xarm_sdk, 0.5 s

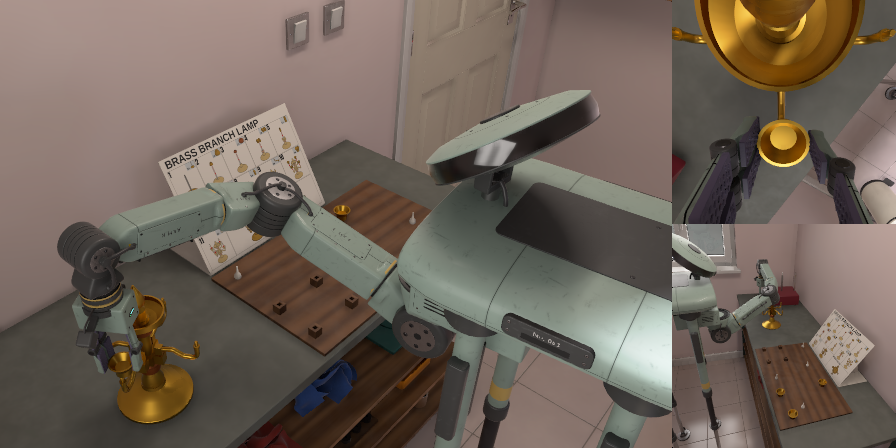R 613 395 1027, 1 -3 -100, -89 -45 0, 43. Base. Camera -133 840 1903, 45 -67 -59, -82 -57 2
arm.set_servo_cartesian([613.3, 395.4, 1026.8, 179.7, -2.1, -63.2])
arm.set_gripper_position(306)
base.move(0.0, 0.0, 0.0)

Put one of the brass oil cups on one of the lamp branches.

arm.set_servo_cartesian([612.3, 404.2, 1020.1, 179.9, -3.1, -63.2])
arm.set_gripper_position(261)
base.move(0.1, -0.1, 0.0)
